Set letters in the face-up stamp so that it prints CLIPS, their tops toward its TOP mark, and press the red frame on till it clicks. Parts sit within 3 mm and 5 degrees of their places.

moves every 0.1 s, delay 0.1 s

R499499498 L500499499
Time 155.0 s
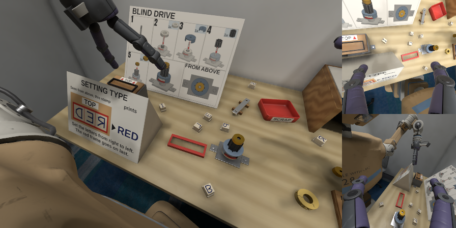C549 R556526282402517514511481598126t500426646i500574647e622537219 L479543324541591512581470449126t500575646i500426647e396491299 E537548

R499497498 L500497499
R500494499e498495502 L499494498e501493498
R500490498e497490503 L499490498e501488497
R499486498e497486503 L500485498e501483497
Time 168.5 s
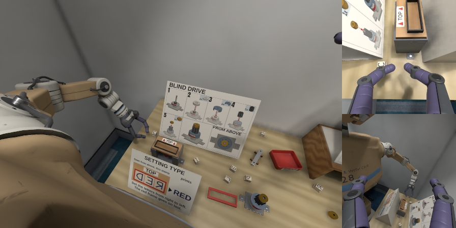C549 R560526287403517514511481598126t500426646i500574647e620535226 L469656357559577478465500406014t500517644i500486643e411572329 E537548

L515499517
L511504513501501501500
L507511507
L503516502500500501500
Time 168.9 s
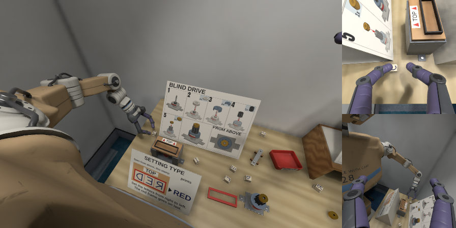C549 R560526287403517514511481598126t500426646i500574647e619535226 L473658363558578478464500407028t500523646i500478646e420573333 E537548

L501517499
L501515498
L500513498
L499509498
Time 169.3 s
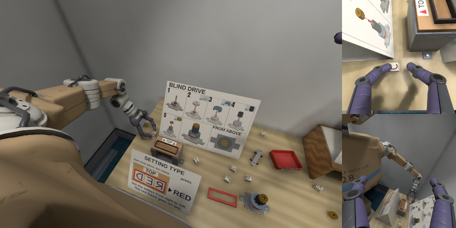C549 R560526287403517514511481598126t500426646i500574647e619535226 L474666363558578477464500407030t500524646i500477646e432575335 E537548

L500506498
hold
hold
L500498498
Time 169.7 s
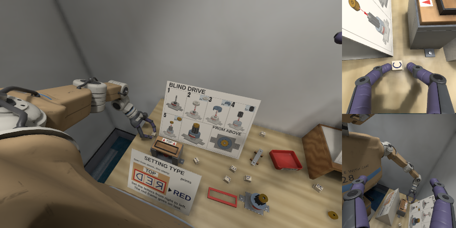C549 R560526287403517514511481598126t500426646i500574647e619535226 L474669363558578477464500407030t500524646i500477646e437577335 E537548

hold
hold
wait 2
L500497496
hold
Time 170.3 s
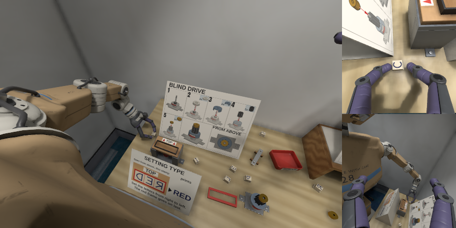C549 R560526287403517514511481598126t500426646i500574647e619535226 L474669364558578477464500407030t500524646i500477646e437577335 E537548

L500497496
hold
hold
hold
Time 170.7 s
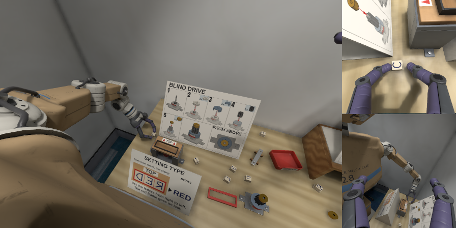C549 R560526287403517514511481598126t500426646i500574647e619535226 L474669363558578477464500407030t500524646i500477646e436577335 E537548

L503498498501497500500
L505498499501495501500
L503498499501496501500
hold
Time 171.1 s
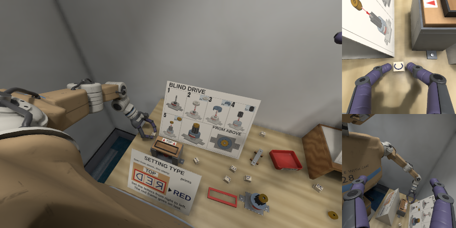C549 R560526287403517514511481598126t500426646i500574647e619535226 L475669364558579481468500405030t500524646i500477646e434578334 E537548

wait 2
Lt500496500i500504500
hold
Lt500496500i500504500
Lt500496500i500504500
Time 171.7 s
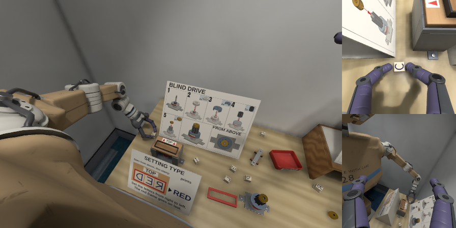C549 R560526287403517514511481598126t500426646i500574647e619535226 L475669364558579481469500405025t500521646i500479646e433578334 E537548

Lt500496500i500504500
Lt500496500i500504500
Lt500499499i500503499
Lt500494497i500510496
Lt500489496i500517493
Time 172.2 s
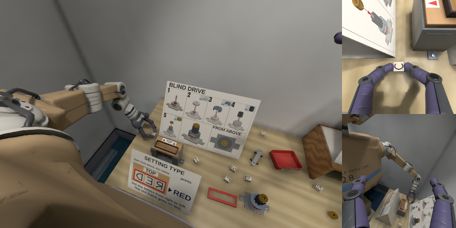C549 R560526287403517514511481598126t500426646i500574647e619535226 L475669364558579481469500405019t500518646i500482647e433578334 E537548

Lt500488495i500518492
L500492496499500500500t500488496i500518493
L499481497
L497468498499497500500e461492494
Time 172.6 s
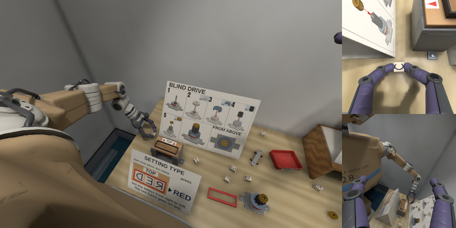C549 R560526287402517514511481598126t500426646i500574647e619535226 L475668364558579481469500405016t500517645i500484646e432578334 E537548

L493455498498494501500
L499448496498492502500
L515447493499489502500
L532455488500487501500
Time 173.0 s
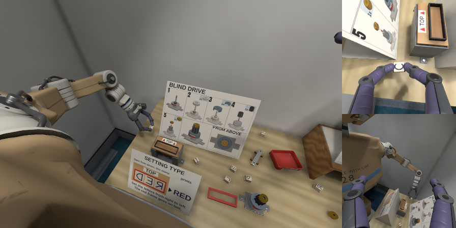C549 R560526287402517514510481598126t500426646i500574647e620535226 L474651364558580484476498403016t500517645i500484646e414573330 E537548

L546467483502487500500
L554481479503486498500
L556490475503485496500
L555496473503484495500
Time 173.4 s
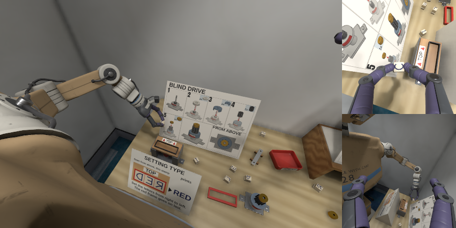C549 R560526287402517514511481598126t500426646i500574647e620535227 L491638358559581498496500400016t500517645i500484646e409575326 E537548

L554499470502482494500
L549502468501481494500
L541503468500482495500
L532504471499485496500
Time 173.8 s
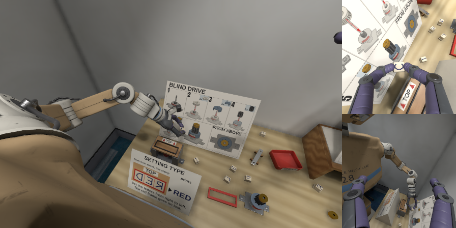C549 R560526287402517514511481598126t500426646i500574647e619535227 L514637347563576515522502402016t500517646i500484646e417588320 E537548

L522504476499488498500
L512503485499492499500
L505500493
hold
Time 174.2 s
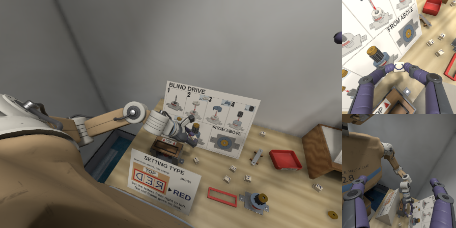C549 R560526287402517514511481598126t500426646i500574647e619535227 L524639338561575525539499408016t500517646i500484646e425597313 E537548

L499499499
hold
B500498501
B501493502
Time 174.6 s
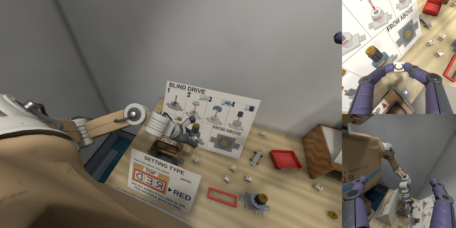C549 R560526287402517514511481598126t500426646i500574647e619535227 L524639338562574526540499408016t500517646i500484646e425598313 E537548

B502485504
B503476507
B505468509
B506461511
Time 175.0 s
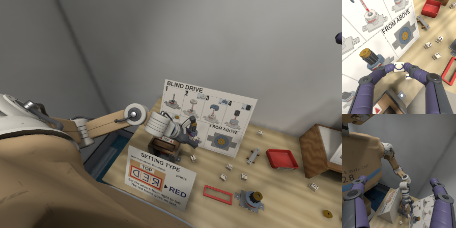C549 R560526287403517514511481598126t500426646i500574647e619535226 L525640338562574526539499408016t500517646i500484646e425598313 E537548

B506455513
B508448515
B509443516
B509438517
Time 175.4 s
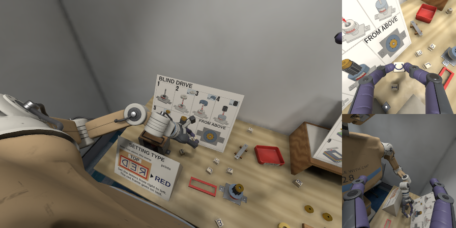C549 R560526287403517514511481598126t500426646i500574647e620535226 L525639338562574526539499408016t500517646i500484646e426598313 E537548

B509435518
B510430519
B511430519
B511430520
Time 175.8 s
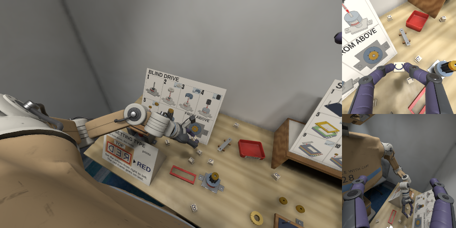C549 R560526287402517514511481598126t500426646i500574647e616535228 L525639338562574526539499408016t500517646i500484646e422598315 E537548

B511430520
B510431519
B510434519
B509437518
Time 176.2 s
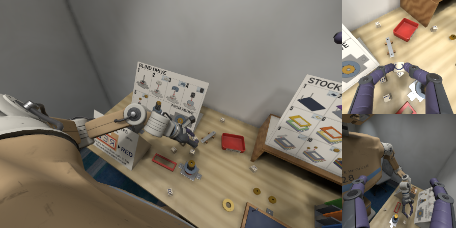C549 R560526287402517514511481598126t500426646i500574647e616535228 L524639338562575526539499408016t500517646i500484646e422598315 E537548

B509441517
B508447515
B507453513
B506460511
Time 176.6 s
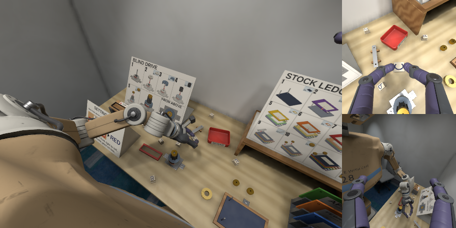C549 R560526287402517514511481598126t500426646i500574647e616535228 L524639338561575526539499408016t500517646i500484646e422598315 E537548

B504467509
B503473508
B503481505
B502490502
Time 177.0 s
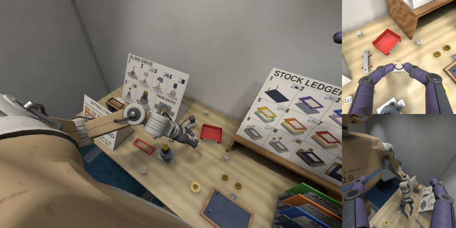C549 R560526287402517514511481598126t500426646i500574647e618535228 L524639338561575526540499408016t500517646i500484646e423597314 E537548

hold
Lt500487495
hold
hold
